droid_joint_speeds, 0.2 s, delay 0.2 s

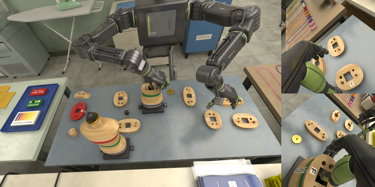R joints 91 38 -87 100 108 -63 -33, 444 -55 179, 1 -5 -100, -2 100 -5, 33, tips 15 24 124, 24 72 126, 7 72 125, -10 43 56, -22 41 51. L joints 103 21 -116 73 82 -100 134, 570 226 153, -1 0 -100, -6 -100 0, 93, tips 15 7 124, 21 -101 126, 4 -101 125, -13 -101 122, -28 -101 104. Torso joints 364. Base. Camera 917 -83 738, -62 -8 -78, 1 99 -11

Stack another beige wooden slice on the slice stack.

[0.00, 0.00, 0.00, 0.00, 0.00, 0.00, 0.00, 0.51, 0.000, 0.004, 0.005, 0.003, -0.008, 0.000, 0.000, -0.008, 0.000, 0.000, 0.000, 0.015, 0.005, -0.010, 0.018, 0.00, 0.00, 0.00, 0.00, 0.00, 0.00, 0.00, 0.03, 0.000, 0.000, 0.000, 0.000, 0.000, 0.000, 0.000, 0.000, 0.000, 0.000, 0.000, 0.000, 0.000, 0.000, 0.000, 0.000, 0.000, 0.000, 0.00]
